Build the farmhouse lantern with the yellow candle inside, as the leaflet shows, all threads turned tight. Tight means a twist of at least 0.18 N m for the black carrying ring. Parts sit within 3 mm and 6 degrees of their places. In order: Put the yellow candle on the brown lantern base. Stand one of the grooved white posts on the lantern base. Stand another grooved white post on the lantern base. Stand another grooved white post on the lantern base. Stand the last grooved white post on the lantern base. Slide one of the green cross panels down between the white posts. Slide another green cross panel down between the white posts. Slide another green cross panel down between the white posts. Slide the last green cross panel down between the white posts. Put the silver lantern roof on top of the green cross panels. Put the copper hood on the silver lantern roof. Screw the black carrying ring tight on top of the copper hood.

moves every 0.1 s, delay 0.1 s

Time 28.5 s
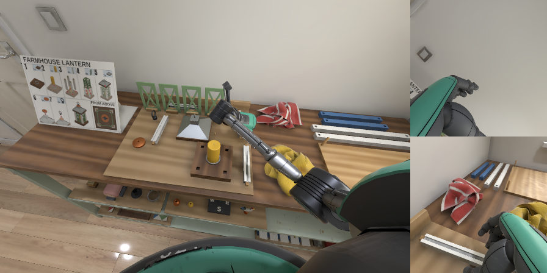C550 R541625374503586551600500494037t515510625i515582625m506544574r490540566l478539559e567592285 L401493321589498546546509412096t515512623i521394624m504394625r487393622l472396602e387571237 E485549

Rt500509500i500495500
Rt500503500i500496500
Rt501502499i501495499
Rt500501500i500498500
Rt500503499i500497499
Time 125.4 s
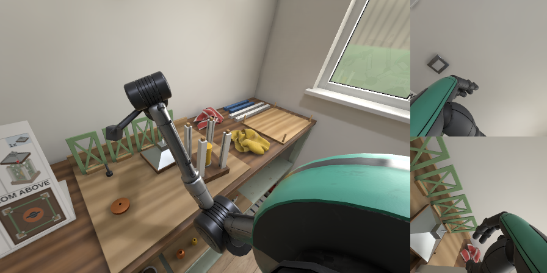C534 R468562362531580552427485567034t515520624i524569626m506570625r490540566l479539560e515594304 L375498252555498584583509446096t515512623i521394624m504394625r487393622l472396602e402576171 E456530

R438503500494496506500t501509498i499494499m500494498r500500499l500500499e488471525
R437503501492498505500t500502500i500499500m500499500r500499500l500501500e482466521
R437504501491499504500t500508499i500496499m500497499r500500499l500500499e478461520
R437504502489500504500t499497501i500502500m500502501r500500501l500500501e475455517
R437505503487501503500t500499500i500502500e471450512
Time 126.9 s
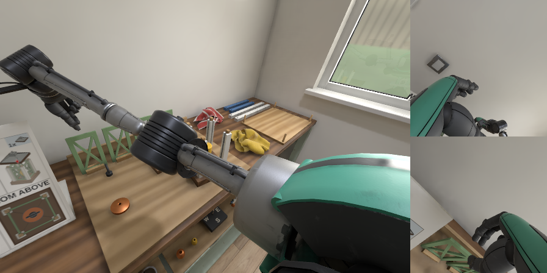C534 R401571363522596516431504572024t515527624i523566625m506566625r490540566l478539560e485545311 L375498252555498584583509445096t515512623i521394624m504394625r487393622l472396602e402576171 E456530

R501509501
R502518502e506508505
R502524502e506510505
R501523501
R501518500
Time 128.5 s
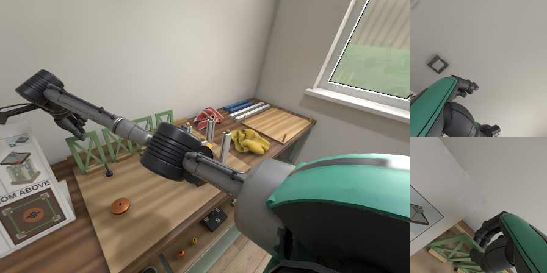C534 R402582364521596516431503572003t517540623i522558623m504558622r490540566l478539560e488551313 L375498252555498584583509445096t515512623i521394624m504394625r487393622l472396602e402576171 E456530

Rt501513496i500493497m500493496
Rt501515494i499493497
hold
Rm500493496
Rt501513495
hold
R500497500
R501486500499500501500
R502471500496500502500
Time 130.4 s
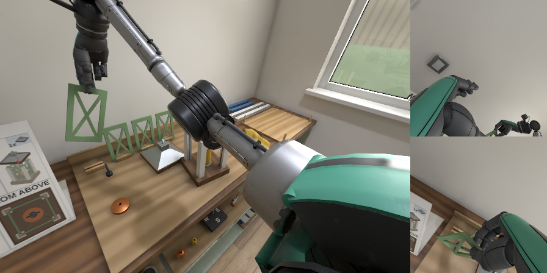C534 R427537359505594466434529569000t517541623i521557622m503555620r490540566l478539560e501534326 L375498252555498584583509445096t515512623i521394624m504394625r487393622l472396602e402576171 E456530

R555464492519507490500e554470522
R557468492522507489500e564457518
R560475493523507488500e565458509
R561479495522507489500e563462501
R562481498515505493500e561472497
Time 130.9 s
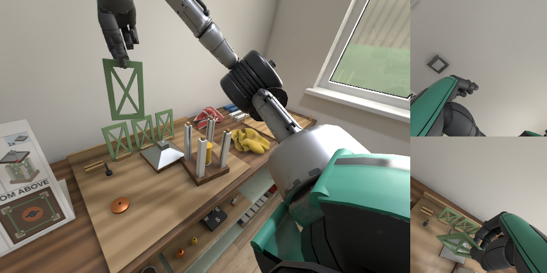C534 R456520356518598497446512583000t517541623i521557622m503555620r490540566l478539560e528520334 L375497252555498583583509445096t515512623i521394624m504394625r487393622l472396602e401576171 E456530

R564487501507502496500e559488496
R565490504e558498494
R566496506e557504491
R565503507e558509487
R562512508e555519486
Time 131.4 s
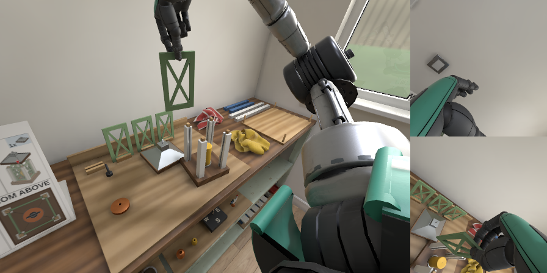C534 R488514357524596510450503587000t517541623i521557622m503555620r490540566l478539560e558514332 L375498252555498584583509445096t515512623i521394624m504394625r487393622l472396602e402576171 E456530

R555526509e550528485
R546536509
R529537506
R513528503
R502515501
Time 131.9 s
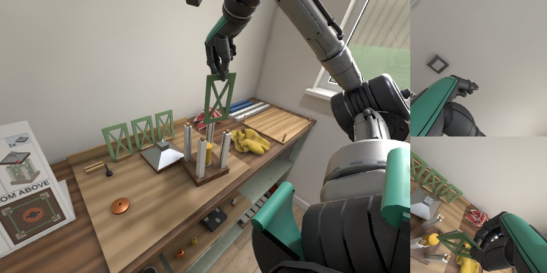C534 R514527361524596510450504587000t517541623i521557622m503555620r490540566l478539560e583527324 L375498252555498584583509445096t515512623i521394624m504394625r487393622l472396602e401576171 E456530

R499505500
hold
hold
R500500501496498500500
R500500502493495500500
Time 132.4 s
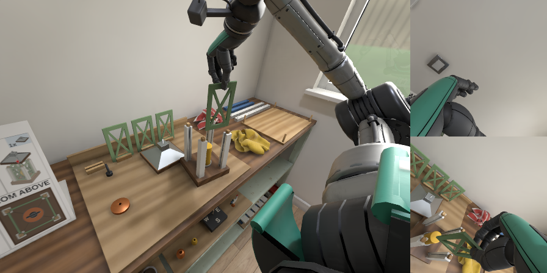C534 R514531361525596510450504587000t517541623i521557622m503555620r490540566l478539560e585529323 L375498252555498584583509445096t515512623i521394624m504394625r487393622l472396602e402576171 E456530

R500500502491493501500
R500500502492493501500
R500500501494494500500
R500500501496496500500
hold
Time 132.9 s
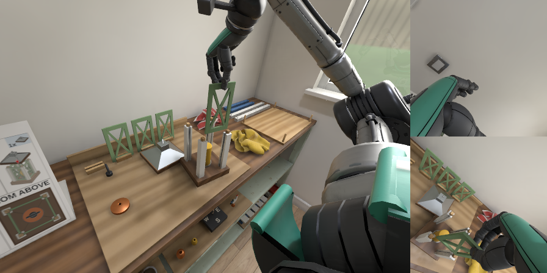C534 R514531362524597500442514580000t517541623i521557622m503555620r490540566l478539560e584528324 L375498252555498584583509445096t515512623i521394624m504394625r487393622l472396602e402576171 E456530

R500499500
hold
hold
R499503499499500500500
R499507499
R500509500
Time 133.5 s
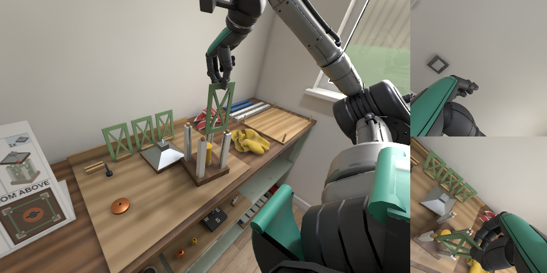C534 R514531362524597498440516579000t517541623i521557622m503555620r490540566l478539560e584528324 L375498252555498584583509445096t515512623i521394624m504394625r487393622l472396602e402576171 E456530

R500508500
R500505500
hold
hold
hold
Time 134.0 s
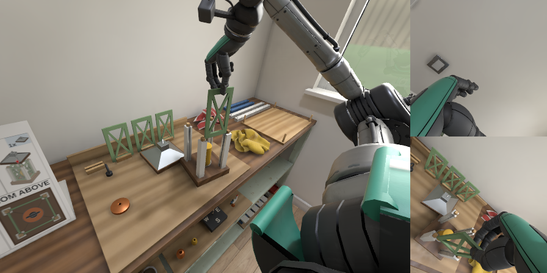C534 R514535362524597498440517579000t517541623i521557622m503555620r490540566l478539560e585529323 L375498252555498584583509445096t515512623i521394624m504394625r487393622l472396602e402576171 E456530

R501500500500499499500
R501502500
R500504500
R500504500
R500504500
R500504500
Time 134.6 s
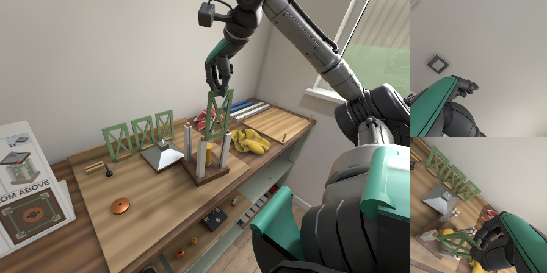C534 R514536362525597498440517578000t517541623i521557622m503555620r490540566l478539560e585530323 L375498252555498584583509445096t515512623i521394624m504394625r487393622l472396602e402576171 E456530

R500503500
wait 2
R501500500
hold
R500506500
R500515500
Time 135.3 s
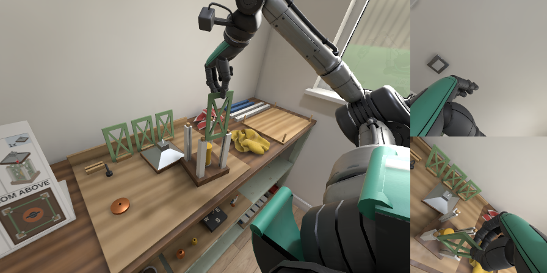C534 R514537362525597498440517578000t517541623i521557622m503555620r490540566l478539560e586530322 L375498252555498584583509445096t515512623i521394624m504394625r487393622l472396602e402576171 E456530

R500526500
R500532500
R500536500
R500537500
R500537500
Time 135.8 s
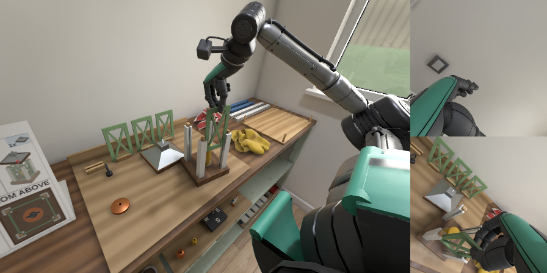C534 R514551362525597498440517578000t517541623i521557622m503555620r490540566l478539560e590534319 L375498252555498584583509445096t515512623i521394624m504394625r487393622l472396602e402576171 E456530

R500537500
R501537500
R501537500
R500531500
R500521499
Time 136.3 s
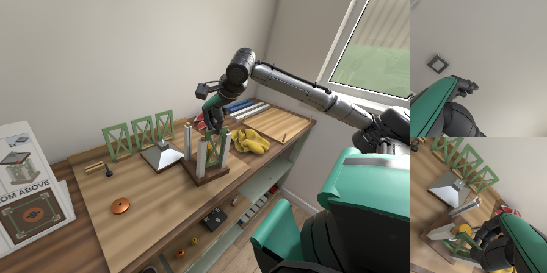C534 R514570362525597498440517578000t517541623i521557622m503555620r490540566l478539560e595537315 L375498252555498584583509445096t515512623i521394624m504394625r487393622l472396602e402576171 E456530

R500511499
R500504500
hold
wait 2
Rt500507498i500496499m500497499
R500498500t500501500i500500501m500499500
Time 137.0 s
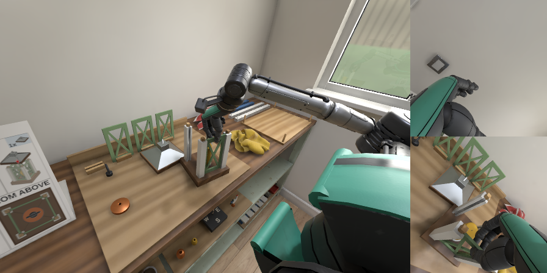C534 R514576362524597498440517578000t517541623i521557622m503555620r490540566l478539560e596538314 L375498252555498584583509445096t515512623i521394624m504394625r487393622l472396602e402576171 E456530

R500488500t500499500i500501500m500501500
R498475501t500499500i500502500m500502500
R486464507500499497500t500498500i500502500m500503500
R472462514500498494500t500498499i500503500m500503500
R457473521500497492500t500497499i500503500e451479538 Le500500501
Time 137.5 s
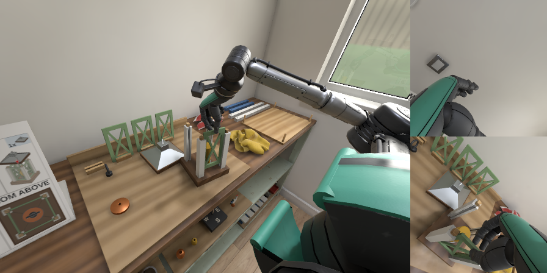C534 R511565364527596498440518578005t517538624i521560623m503558620r490540566l478539560e592536317 L375498252555498584583509445096t515512623i521394624m504394625r487393622l472396602e401576171 E456530

R448487525501497492500t499491500i501505501m501505502
R445496526503497493500t499491501i502505502m502505504
R445503525504497495500m502505504
R446505525506496496500t499496501m502503503
R446507524507496496500i501500501m501502501e445491512
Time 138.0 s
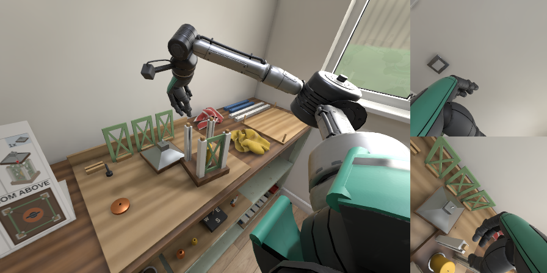C534 R485560376538592502438524575021t516529624i523566625m505564624r490540566l478539560e565527333 L375498252555498584583509446096t515512623i521394624m504394625r487393622l472396602e402576171 E456530

R446508524508497496500e446492507
R446509524509497497500e445494503
R446511524510496497500
R446511524512496498500
R447514523514496498500
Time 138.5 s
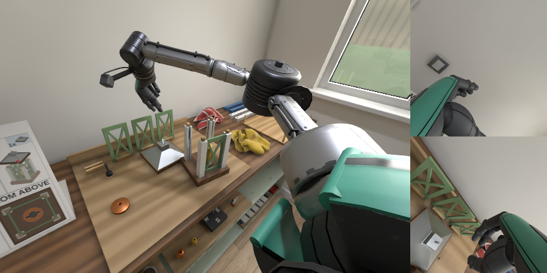C534 R455564390544587520435517574023t515527625i524566626m506566625r490540566l478539560e530524336 L375498252555498584583509446096t515512623i521394624m504394625r487393622l472396602e402576171 E456530

R450516522515497499500
R463517517513497499500
R478517511510498500500
R491511506
hold
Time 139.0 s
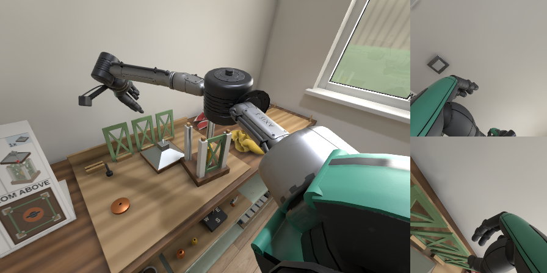C534 R439571398545582536433505574023t515527625i524566626m506566625r490540566l478539560e514528332 L375498252555498584583509446096t515512623i521394624m504394625r487393622l472396602e402576171 E456530

hold
hold
R502509501500499500500
R503518502e504504502
R504524503500499499500
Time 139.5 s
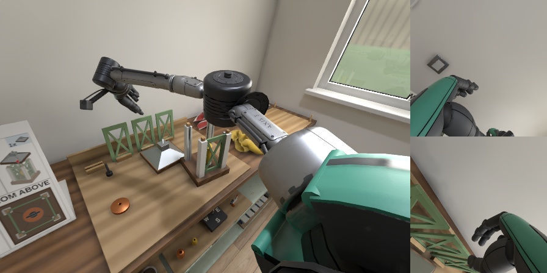C534 R439574398544582537432504573023t515527625i524566626m506566625r490540566l478539560e513529332 L375498252555498584583509445096t515512623i521394624m504394625r487393622l472396602e402576171 E456530

R503522503
R502518501
R501511500
hold
R501501500
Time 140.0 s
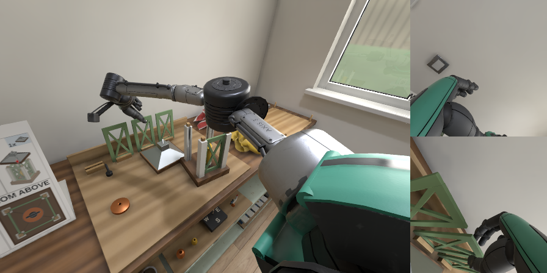C534 R440583399545581537431505573023t515527625i524566626m506566625r490540566l478539560e514533332 L375498252555498584583509445096t515512623i521394624m504394625r487393622l472396602e402576171 E456530

hold
hold
R500500500t500507500i498497500m498496500
Rt501511498i498493498m498493497
Rt501512498i498493498m499493497
Rt502513497i499493498m500493497
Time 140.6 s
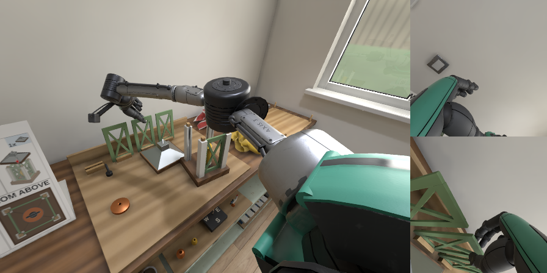C534 R440583399545581537431505573011t516535624i522561625m504561624r490540566l478539560e514533333 L375498252555498584583509445096t515512623i521394624m504394625r487393622l472396602e402576171 E456530

Rt502511498i499493498m500493497
Rt502510497i499493497m500493496
Rt501512496i500493497
Rt501515494m500493496
Ri500494498
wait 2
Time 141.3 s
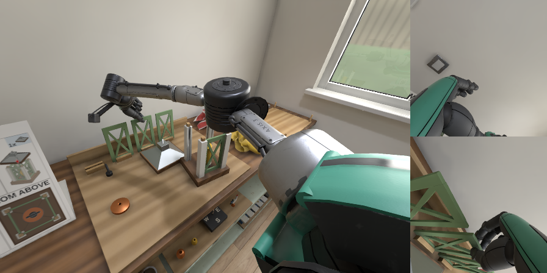C534 R440583399545581537431505573001t516541623i522557623m503557621r490540566l478539560e514533332 L375498252555498584583509445096t515512623i521394624m504394625r487393622l472396602e402576171 E456530

R500488500501498500500m501493496
R501477499501495501500
R505473495502487501500
R511476490502478501500e546487511
R517477485502472500500
R521475482502471500500
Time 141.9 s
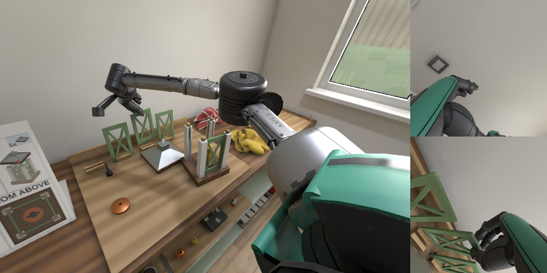C534 R442574398537581546420502559000t517541623i522557624m504556621r490540566l478539560e525529335 L375498252555498584583509445096t515512623i521394624m504394625r487393622l472396602e402576171 E456530

R524473480503471500500
R527470479503471500500
R531467478502471500500
R535463478501471500500
R539459479501472499500
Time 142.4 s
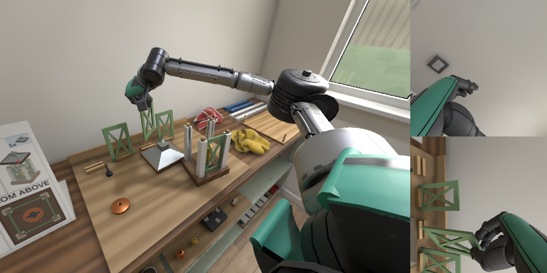C534 R453560388508578562401501513000t517541623i522557624m504556621r490540566l478539560e554527336 L375498252555498584583509445096t515512623i521394624m504394625r487393622l472396602e402576171 E456530

R542456480501473499500
R544454482501475499500
R544454485501478498500
R545453487500481498500
R546454490499483498500
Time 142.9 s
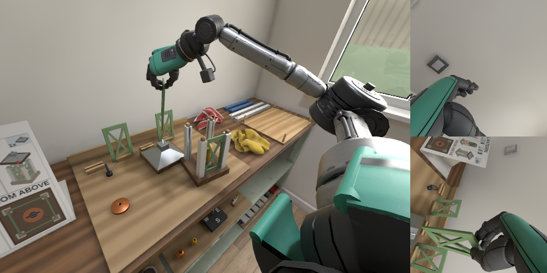C534 R473538379481576563405502469000t517541623i522557624m504556621r490540566l478539560e576529329 L375498252555498584583509445096t515512623i521394624m504394625r487393622l472396602e402576171 E456530

R547455493499486498500
R548457495498489497500
R551460498497492497500e505490494
R553465502497495497500e505492495
R555483506496499497500
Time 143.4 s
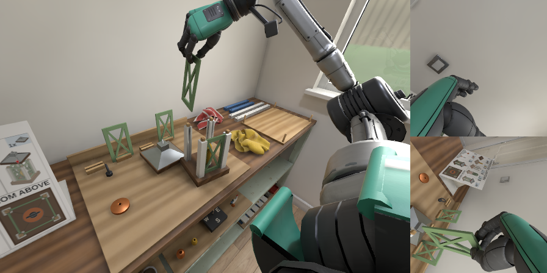C534 R496516375470577556415505448000t517541623i522557624m504556621r490540566l478539560e582527325 L375498252555498584583509445096t515512623i521394624m504394625r487393622l472396602e402576171 E456530

R552506510496502497500
R539531510497503498500
R523548507498502499500
R510546504
R504532501
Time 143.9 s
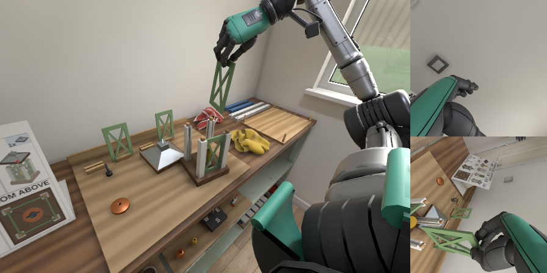C534 R518522379473581552414505448000t517541623i522557624m504556621r490540566l478539560e590532319 L375498252555498584583509445096t515512623i521394624m504394625r487393622l472396602e401576171 E456530

R500516500
hold
hold
hold
R500501500499498496500
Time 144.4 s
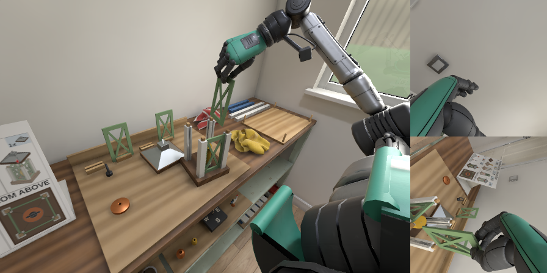C534 R519531379473581552414505449000t517541623i522557624m504556621r490540566l478539560e593536316 L375498252555498584583509445096t515512623i521394624m504394625r487393622l472396602e402576171 E456530

R499504501498495493500
R498506501498495493500
R498508501498497495500
R499507500499498497500
R500506500
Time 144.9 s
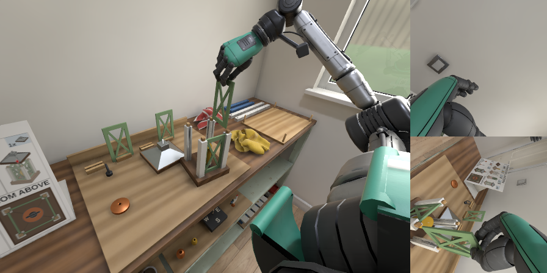C534 R518533379477584548418510444000t517541623i522557624m504556621r490540566l478539560e591534319 L375498252555498584583509445096t515512623i521394624m504394625r487393622l472396602e402576171 E456530

hold
hold
hold
R500501500
R500502499500501500500
R500504499
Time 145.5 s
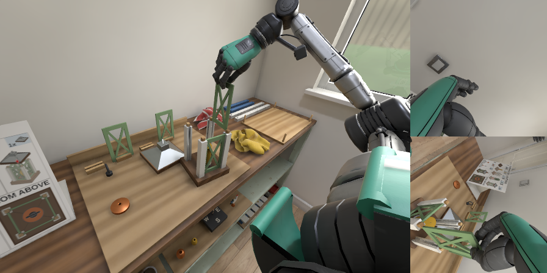C534 R518535379478585548419511443000t517541623i522557624m504556621r490540566l478539560e591534319 L375498252555498584583509445096t515512623i521394624m504394625r487393622l472396602e402576171 E456530

R500504500
R500504500
R500504500
R500504499
hold
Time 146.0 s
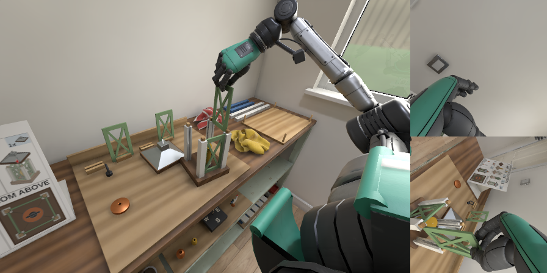C534 R518537379478585548418511444000t517541623i522557624m504556621r490540566l478539560e591535318 L375498252555498584583509445096t515512623i521394624m504394625r487393622l472396602e402576171 E456530

hold
hold
R500509501
R500520501
R501531500
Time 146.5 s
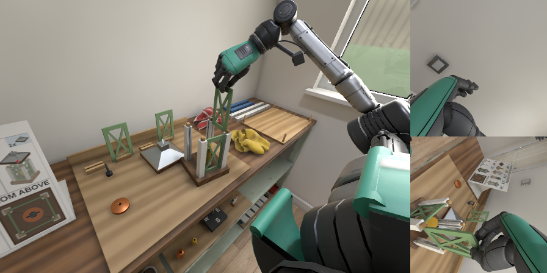C534 R518539379478585548418511444000t517541623i522557624m504556621r490540566l478539560e592535317 L375498252555498584583509445096t515512623i521394624m504394625r487393622l472396602e402576171 E456530

R501534500
R501537500
R500536500
R500537500
R500537500e506508492 Le500499500
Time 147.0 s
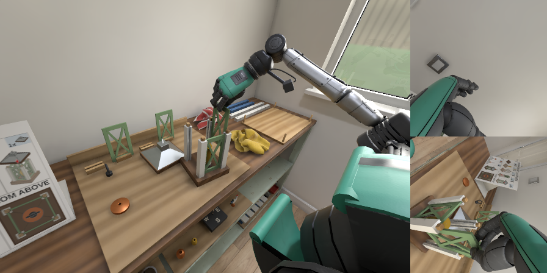C534 R518557379478585548418511444000t517541623i522557624m504556620r490540566l478539560e597538313 L375498252555498584583509445096t515512623i521394624m504394625r487393622l472396602e402576171 E456530

R500537500
R500534500
R500526499
R500516499
R500506500
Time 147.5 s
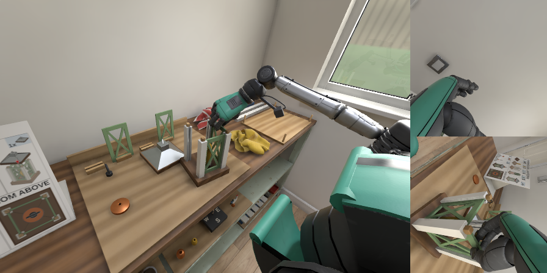C534 R518574379478585548418511443000t517541623i522557624m504556620r490540566l478539560e599541310 L375498252555498584583509445096t515512623i521394624m504394625r487393622l472396602e402576171 E456530

hold
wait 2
Rt500507498i500497499m500497499
R500497500t499500500i500499500m500499500
R500486500t500499500i500501500m500501500
R498472501499501499500t500499500i500502500m500502500
